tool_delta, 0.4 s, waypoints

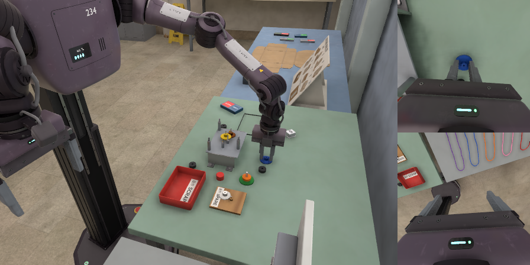R -281 351 358, 0 100 0, -53 0 -85, 110. L 217 691 812, 0 100 0, 94 0 -34, 24. Base. Camera 711, -3 58 82, 100 5 0

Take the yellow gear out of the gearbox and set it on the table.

R500500500500500500500 L502483452 B500500500
